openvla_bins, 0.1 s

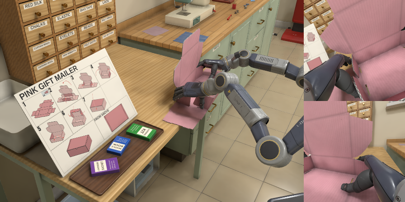R 235 -113 1533, -60 80 -6, -79 -58 19, 77, tips 30 6 125, 21 98 125, 4 97 126, -12 92 122, -27 93 108. L 162 -2 1333, -8 61 79, 87 42 -24, 96, tips 13 10 123, 21 -103 125, 4 -104 125, -13 -105 121, -28 -103 103. Base. Camera 1554, 0 -84 -54

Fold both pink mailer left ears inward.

128 128 128 128 128 128 227 128 128 128 128 128 128 128 128 128 128 128 128 128 128 128 131 125 134 116 132 125 255 129 128 128 128 128 128 128 128 128 128 128 128 128 128 128 128 128 128
